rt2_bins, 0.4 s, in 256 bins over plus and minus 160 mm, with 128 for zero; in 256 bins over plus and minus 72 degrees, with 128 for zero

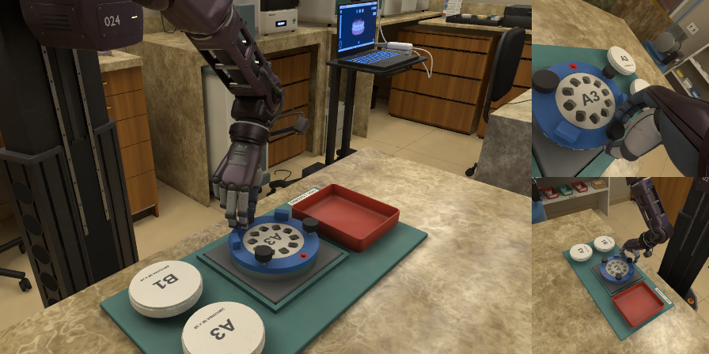R 446 -156 64, 0 1 -100, 5 -100 -1, 32, tips 13 16 104, 20 62 105, 6 61 105, -8 34 55, -18 33 50. Base. Camera 699 -678 427, -34 82 -45, 92 39 0

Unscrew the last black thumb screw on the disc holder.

0 129 128 128 128 128 128 185 128 130 128 128 121 128 128 123 128 128 128 128 128 128 128 128 128 128
